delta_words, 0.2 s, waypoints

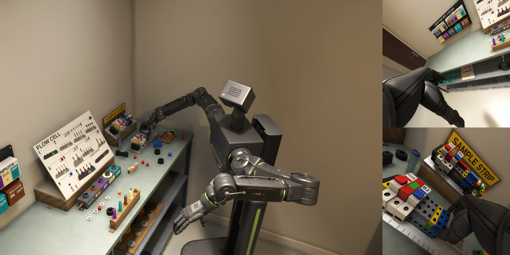R -217 1136 1866, -2 100 -1, -93 -2 36, 23, tips 12 17 104, 11 67 105, 6 38 53, -8 36 47, -18 35 43. L 65 843 794, 0 100 0, 98 0 21, 81, tips 13 10 103, 18 -89 104, 3 -90 105, -11 -90 102, -24 -88 86. Base. Camera 1193, 4 49 87, 100 -8 0

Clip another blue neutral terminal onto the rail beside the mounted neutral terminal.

R left 1 down 2 away 2 tipaway 0 close 15t503521493i504476494m500500499r500500500l500500500 L left 4 up 1 away 3 tipaway 0 B500500500
